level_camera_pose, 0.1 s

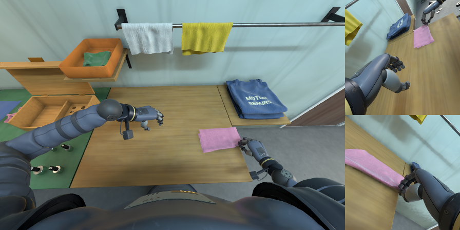R 390 635 239, -11 88 47, -11 -48 87, 0, tips 16 43 122, 21 58 125, 4 58 125, -13 54 122, -27 56 109. L -89 481 280, 9 99 5, -87 10 -48, 44, tips 15 -17 124, 21 -76 125, 4 -76 125, -12 -77 121, -27 -79 109. Base. Head -3 54. Camera 1454, 0 81 58, 100 0 0
R598659310489588547489452587000t500500500i500500500m500500500r500500500l500500500 L478620320509599505413510452044t500500500i500500500m500500500r500500500l500500500 B500500500 E500500

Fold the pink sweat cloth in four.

R600660307490585553492447584000t501509497i499492497m500496499r500501500 Li501500500
